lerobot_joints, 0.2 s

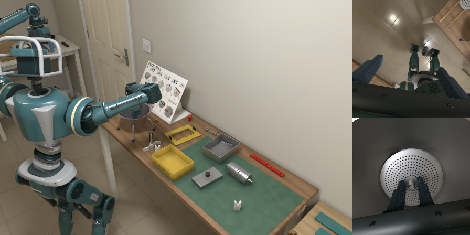R joints 113 51 -125 110 -82 70 -82, 430 -247 79, 0 0 -100, 71 71 0, 24. L joints -10 145 46 86 147 -110 36, 341 240 484, 0 0 -100, 0 -100 0, 110. Torso joints 407. Base. Camera -796 -984 1020, 78 30 -55, 36 -93 0
{"right_j1.pos": 112.9, "right_j2.pos": 51.2, "right_j3.pos": -125.3, "right_j4.pos": 110.1, "right_j5.pos": -81.9, "right_j6.pos": 69.6, "right_j7.pos": -82.0, "right_grip.pos": 22, "left_j1.pos": -10.2, "left_j2.pos": 145.1, "left_j3.pos": 46.3, "left_j4.pos": 86.3, "left_j5.pos": 146.6, "left_j6.pos": -109.6, "left_j7.pos": 36.2, "left_grip.pos": 100, "t1.pos": 406.5, "forward.pos": 0.0, "left.pos": 0.0, "turn_left.pos": 0.0}

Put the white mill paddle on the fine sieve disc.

{"right_j1.pos": 114.3, "right_j2.pos": 51.5, "right_j3.pos": -124.3, "right_j4.pos": 110.1, "right_j5.pos": -80.5, "right_j6.pos": 71.4, "right_j7.pos": -82.4, "right_grip.pos": 22, "left_j1.pos": -10.2, "left_j2.pos": 145.1, "left_j3.pos": 46.3, "left_j4.pos": 86.3, "left_j5.pos": 146.6, "left_j6.pos": -109.6, "left_j7.pos": 36.2, "left_grip.pos": 100, "t1.pos": 406.6, "forward.pos": -0.2, "left.pos": -0.1, "turn_left.pos": 0.0}
